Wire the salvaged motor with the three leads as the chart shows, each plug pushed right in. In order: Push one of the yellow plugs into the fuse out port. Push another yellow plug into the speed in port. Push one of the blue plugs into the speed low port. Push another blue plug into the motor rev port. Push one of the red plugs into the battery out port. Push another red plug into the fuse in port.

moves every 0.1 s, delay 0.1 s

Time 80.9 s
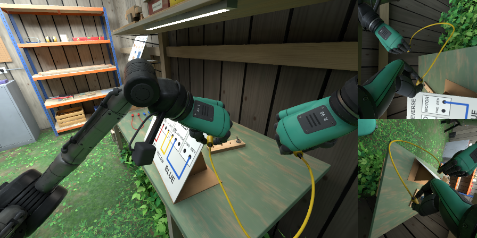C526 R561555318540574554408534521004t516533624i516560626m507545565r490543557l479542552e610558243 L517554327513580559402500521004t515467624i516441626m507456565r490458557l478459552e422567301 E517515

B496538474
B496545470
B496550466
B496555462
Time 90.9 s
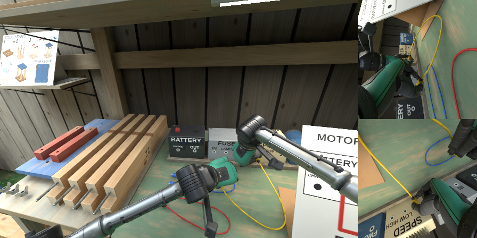C526 R569602366573550548439578511003t516533624i516559626m507545563r490543556l478541551e580561268 L529602345498570571402512485004t516467624i516441626m507456565r490457557l479459552e427591287 E517515

Rt500512496i502488496
Rt500514495i502486495
Rt501515495i503484494
Rt501520493i504479492
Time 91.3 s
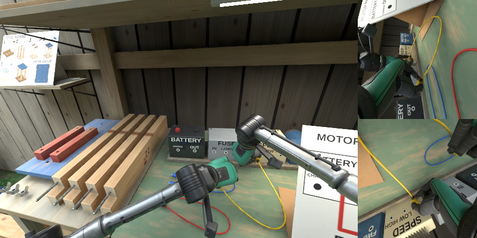C526 R569602367573550548439578511003t516534624i516559626m507545563r490543556l478541551e580561269 L529602345498570571402512485004t516467624i516441626m507456565r490457557l479459552e427591287 E517515

R500499502t502529487i506470486l501500500
R500498502t502531486i505469484
R500498502t503532485i505468483
R501499503
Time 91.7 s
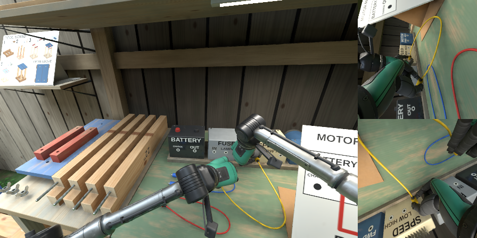C526 R569601367573550548439578511002t516535624i516559626m507545563r490543556l478542551e580561269 L529602345498570571402512485004t516467624i516441626m507456565r490457557l479459552e427591287 E517515

R501499504
R502498505
R503498506
R503498507
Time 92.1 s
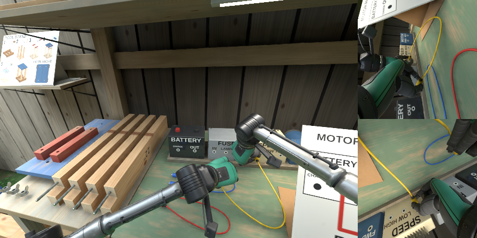C526 R569602368573550547439578511001t517535624i516559626m507545563r490543556l478542551e579560269 L529602345498570571402512485004t516467624i516441626m507456565r490457557l479459552e428591287 E517515

R503497508
R504497509
Rt500530486
hold
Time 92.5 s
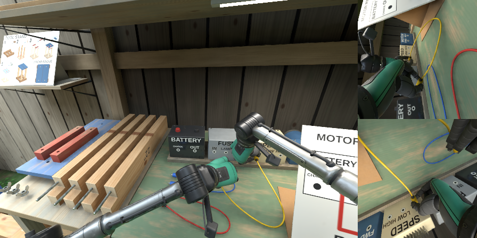C526 R569601369572550547439578511001t518535624i516559626m507545563r490543556l478542551e577560270 L529602346498570571402512485004t516467624i516441626m507456565r490457557l479459552e428591288 E517515

hold
Rt499523491i504474489
R503498503t499508497i501491497
R503498502t500499500i499500500
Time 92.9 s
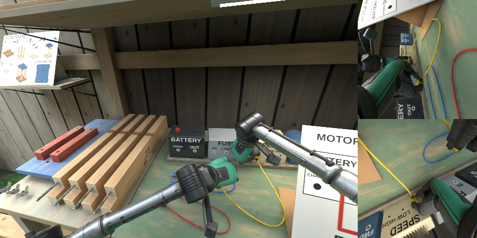C526 R569601369572550547439578511002t518535624i517559626m507545563r490543556l478542551e577560270 L529602346498570571402512485004t516467624i516441626m507456565r490457557l479459552e428591287 E517515

R503498501t500499500i499501500
Rt500498500i500501499 L500500500
R501498499t500498500i500501499
R498493492t499494500i499504499m500500502r500499501l500499501e508497498
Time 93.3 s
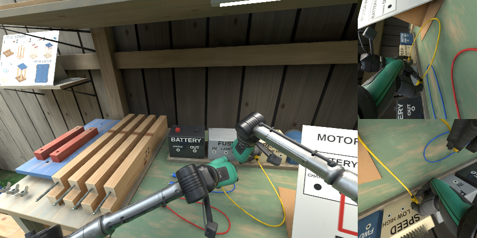C526 R569601369572550548439578511005t518534624i516563626m507545563r490543556l478542551e578560270 L529602345498570571402512485004t516467624i516441626m507456565r490457557l479459552e427591287 E517515

R494487486t498492500i499507499m500499505r500500503l501497503e512495496
R493478484i499507499m500499504r500499504l501498505
R495470485i500504500m500498505r500499503
R497459487t499499500i500499500m500500506r500497504l500500502
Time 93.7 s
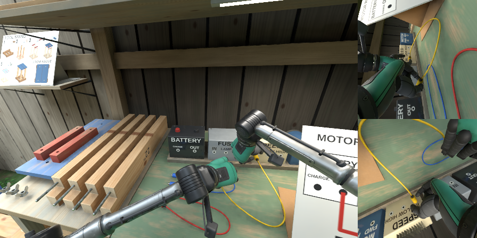C526 R567596365572549548439578511015t516526624i515570625m507544567r490543559l479539554e582558268 L529603345498570571402512485004t516467624i516441626m507456565r490457557l479459552e427591287 E517515

R498450487m499500506r500498504l500500502
R498445486m500500502r500499505
R498445483500500501500m500500502r500500502l500500502 L501498500499501500500
R496450473502499505500r500500502 L508495503498505502500
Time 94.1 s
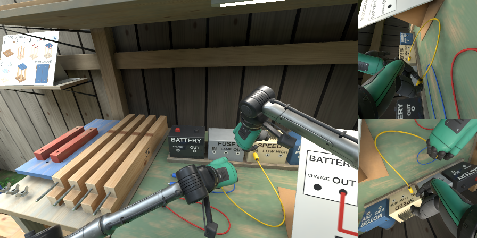C526 R566574359572550548439578511016t516525624i515569625m506543573r490540565l478539557e587550268 L529603345498571571402512485004t516467624i516441626m507456565r490457557l479459552e427591287 E517515

R494458463504497509500l501500502 L517491507496511503500
R493470453506495513500 L527486510494517505500t500492498r500501501l500500501
R492482448507493517500e538514468 L533482513493521506500
R489498449508492520500e538523461 L534483516493521506500t501490497i501509497m500500499r499500500
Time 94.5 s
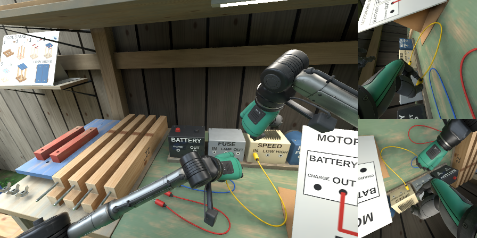C526 R563560346564554555430570512016t516525624i515569625m507543574r490540566l479539559e596550262 L536600348504574567400507498004t515467624i516441626m507456565r490458557l479459552e432586293 E517515

R486514456509492521500 L532488519494519505500t501489497i501511497r500499499l500500499
R485533474507493518500 L525500522496513502500t501488496i502512496m500499498r500499498
R486546492506494515500 L517510524498506500500t501487496i502513495
R487550502504495512500 L510514523t502485495i503515494
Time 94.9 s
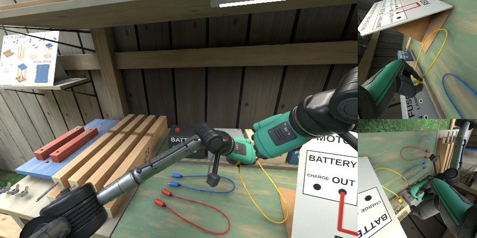C526 R556567329539561569411545510016t516525624i515569625m507543574r490540566l479539559e609565243 L549597357514580559403500524003t515467624i516441626m507455563r490457557l478459552e447576301 E517515

R488545503504496510500 L507512520
R491534502503497508500 L505507516500500500500i502514495
R494524501503498505500 L504503513t501488496i501512496l500499499
R497513500502499503500 Lt501493498i501508498
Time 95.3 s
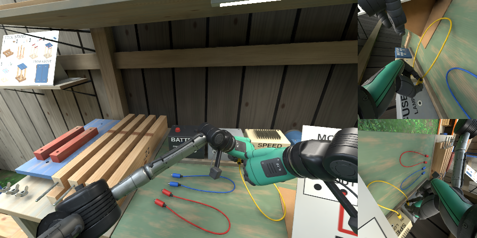C526 R551583330528562573406533508016t516525624i515569625m507543574r490540566l479539559e610572236 L553601364514580558403500524003t515467624i516441626m507455563r490457556l478459551e452574301 E517515

L500500502i501506498m500500501l501500500
Lt501494498i501507498r500500501l501501501
Lm499501502
Ll500501501
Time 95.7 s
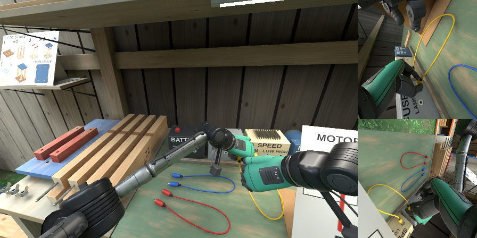C526 R551586330526561575405531508016t516525624i515569625m507543574r490540566l479539559e610574234 L553601366515580558403500524004t516467624i516441626m507455564r490457556l478458551e454574301 E517515

hold
Lt500492498i501509497
L501498500501498500500t501491498m500499499l500499500
L502497499502497499500i502510497r500500499
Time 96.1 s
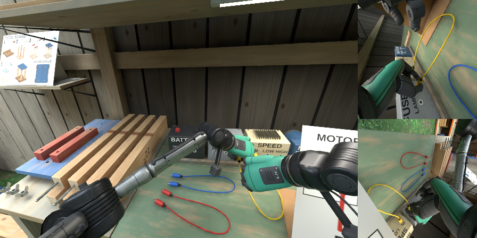C526 R551586330526561575405531508016t516525624i515569625m507543574r490540566l479539559e610574234 L553601366514580558403500524004t515467624i516441626m506456565r490457557l478459552e453574301 E517515

L503497499l500499499
Lt501490497m500500499
L500499502
L500500504
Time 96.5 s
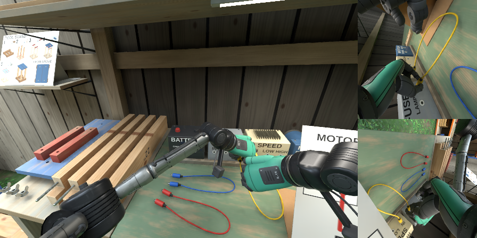C526 R551586330526561575405531508016t516525624i515569625m507543574r490540566l479539559e610574234 L554600366514579560402500522004t516467624i516441626m506455563r490457556l478458551e454574301 E517515

L501500505
L501499505
L500499504
Lt499489497i501512496
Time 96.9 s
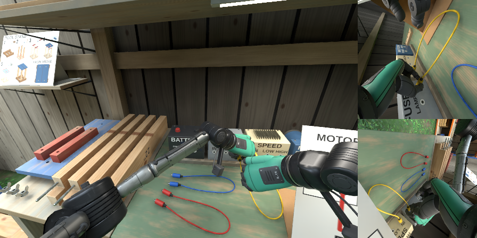C526 R551586331526561575405531508016t516525624i515569625m507543574r490540566l479539559e610574234 L554600368514579560402500522003t517467624i516441626m506455563r490457556l478458551e455573302 E517515

Lt499487496i501514495
Lt500485495i502516494
Lt500483494i503518493
Lt501478492i504523491
Lt502470487i506530486
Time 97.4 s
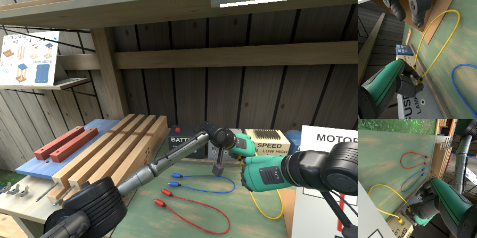C526 R551586330526561575405531508016t516525624i515569625m507543574r490540566l479539559e610574234 L554600367514579560402500522003t517466624i516441626m506455563r490457556l478458551e455573302 E517515

L499500503t502469486i506531485
L500500503i504531484
L500500504
L499500506
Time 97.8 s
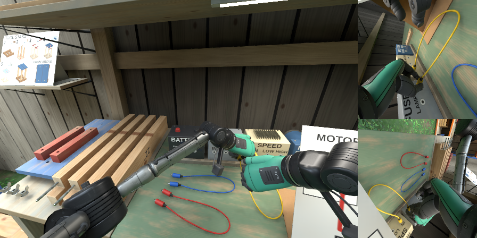C526 R551586331526561575405531508016t516525624i515569625m507543574r490540566l479539559e610574234 L554600368514579560402501522002t517465624i516442626m506455563r490457556l478458551e455573302 E517515

L498500507
L498500508
L498500509
L498501511
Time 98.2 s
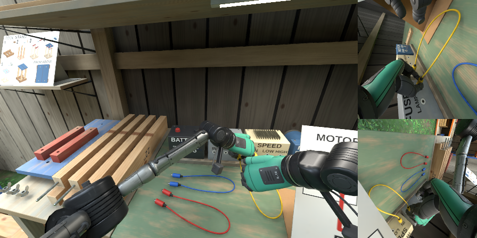C526 R551586331526561575405531508016t516525624i515569625m507543574r490540566l479539559e610574235 L554600369514579560402501522002t517465624i516441626m506455563r490457556l478458551e455573302 E517515

L497501512
hold
hold
hold
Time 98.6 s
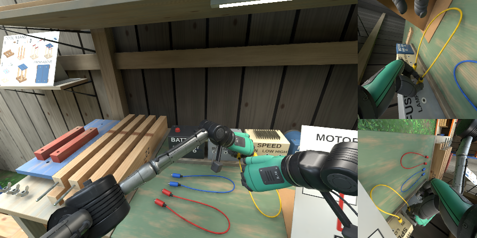C526 R551586331526561575405531508016t516525624i515569625m507543574r490540566l479539559e610574235 L554600370514579559403501522002t518465624i517441626m506455563r490457556l478458551e456572302 E517515

R506491496499502502500 L497502507t499484494i502517493
R513480489498505504500 L497502506t501500500i500501500
R521471482498508506500 L497501505t500501500i500499500
R525467478497510507500 L497501503t499502500i500499500
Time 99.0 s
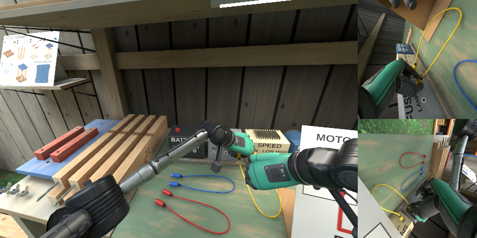C526 R554581327527563573405527512016t516525624i515569625m507543574r490540566l479539559e613571231 L554600370514579560403501522003t519465624i516439627m506455563r490457556l478458551e456572302 E517515

R528466475497511508500 Lt499503500i500500499
R528465474497511508500 L498499499t500503500i500500499
R529467472497512508500 L498489496t499509501i499494499m500502503r500501502l501502502
R530468472497512508500 L498478493499499500500t498514501i499488499m500502505r500502506l500501502
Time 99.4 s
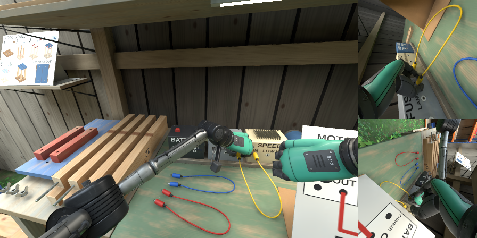C526 R566567316530569566405517526016t516525624i515569625m507543574r490540566l479539559e620563219 L553600370514579560402500522008t518469624i516435626m506455563r490457556l478458551e455572302 E517515

R531469472497512509500 L495474491494495497500t498515500i499484498m500501507l501502506
R531469472497512509500 L491477490487491494500i500491499m500500506r500501503l500500504
R530471474496512509500e508470461 L486482491481487490500i500497500m500499506r500500502l500500502
R527474476496511508500 L484486490477484488500r500500502l500500502
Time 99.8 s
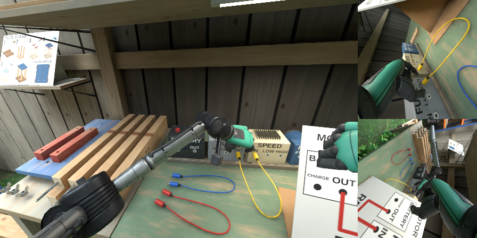C526 R578554304532575559409506541016t516525624i515569625m507543574r490540566l479539559e624552204 L550591366514585551401508513030t516484624i515421625m506457571r490459562l478460556e452571303 E517515

R522478481498509506500 L482489490475482488500
R515484486499506504500 L482489490475482488500r500500502
R508491492499503502500 L481490490475482487500r500500502l501500501
L481491490475482487500e481509495
